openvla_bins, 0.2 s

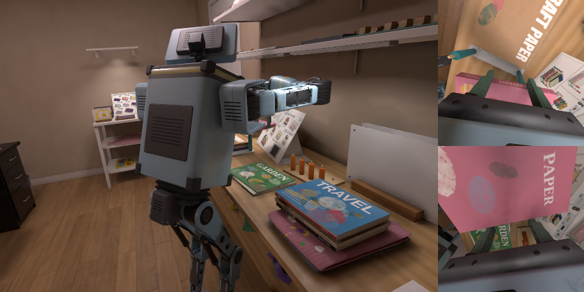R 233 -98 1311, 9 96 26, 84 -21 50, 70. L 112 -148 1495, 5 93 35, 84 -23 49, 70. Base. Camera 535, -7 -95 -31

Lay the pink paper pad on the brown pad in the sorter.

128 128 128 128 128 128 162 128 128 128 128 128 128 163 128 128 128
